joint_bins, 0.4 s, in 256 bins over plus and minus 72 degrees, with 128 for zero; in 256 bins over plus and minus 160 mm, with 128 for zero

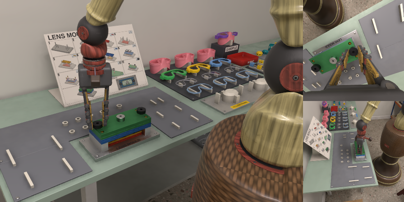R joints 7 13 38 97 0 32 47, 537 -58 102, 0 0 -100, 81 58 0, 30. Torso joints 239. Base. Camera 108 604 573, 32 -83 -46, -93 -38 4

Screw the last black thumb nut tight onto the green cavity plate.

128 128 128 128 127 128 206 31 128 128 128 128
